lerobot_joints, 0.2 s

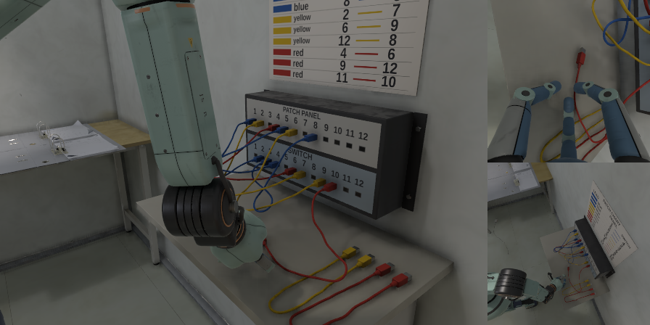R joints 26 41 125 -64 -45 70, 469 -84 36, 61 36 -70, 75 -56 36, 23, tips 0 -22 148, 15 9 147, -15 9 147. Torso joints 284. Base. Camera 126 -531 414, 55 76 -34, 80 -59 -3
{"j1.pos": 26.4, "j2.pos": 41.3, "j3.pos": 125.5, "j4.pos": -63.8, "j5.pos": -44.8, "j6.pos": 69.8, "grip.pos": 16, "thumb_x.pos": 0.0, "thumb_y.pos": -22.4, "thumb_z.pos": 148.1, "index_x.pos": 15.4, "index_y.pos": 8.7, "index_z.pos": 147.0, "middle_x.pos": -15.4, "middle_y.pos": 8.7, "middle_z.pos": 146.7, "t1.pos": 283.6, "forward.pos": 0.0, "left.pos": 0.0, "turn_left.pos": 0.0}

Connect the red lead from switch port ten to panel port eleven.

{"j1.pos": 24.5, "j2.pos": 38.5, "j3.pos": 125.1, "j4.pos": -65.5, "j5.pos": -43.7, "j6.pos": 73.8, "grip.pos": 16, "thumb_x.pos": 0.0, "thumb_y.pos": -19.4, "thumb_z.pos": 146.9, "index_x.pos": 16.0, "index_y.pos": 9.1, "index_z.pos": 147.0, "middle_x.pos": -15.9, "middle_y.pos": 8.8, "middle_z.pos": 147.1, "t1.pos": 283.7, "forward.pos": 0.0, "left.pos": 0.0, "turn_left.pos": 0.0}
